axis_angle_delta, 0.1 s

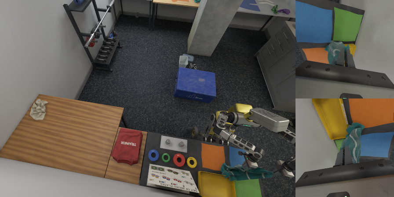R 506 -154 1179, 37 5 -93, -93 8 -37, 3. L 528 76 1179, 36 -12 -92, 92 -9 37, 5. Base. Camera 657 -971 2361, -48 -5 -87, -15 99 2

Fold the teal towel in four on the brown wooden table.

right position: 0.2 -0.6 2.4; rotation: -0.14 -0.94 0.30 3.4; gripper: 0.1
left position: -0.2 -0.4 2.5; rotation: -0.04 -0.94 0.33 3.0; gripper: 0.4
base: 0.0 0.0 0.0
